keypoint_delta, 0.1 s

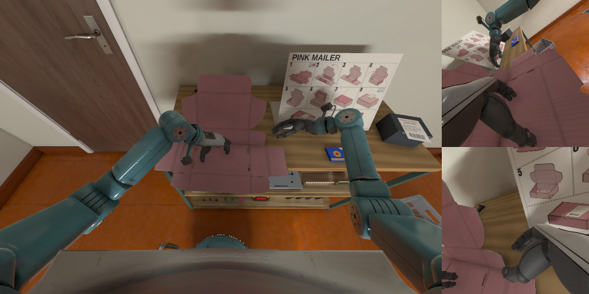R 230 479 390, -87 44 -22, 1 47 88, 43, tips 16 21 124, 21 76 125, 4 82 125. L -23 502 300, -1 100 0, -92 -1 -40, 85, tips 16 3 125, 21 -96 125, 4 -97 125. Base. Head 0 56. Camera 1299, 0 83 56, 100 0 0

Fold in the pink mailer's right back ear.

R500500500500503504500498495t500504500i500496500m500496500 L499500510492501515512499485t500500500i500500500m500500500 B500500500 E500500
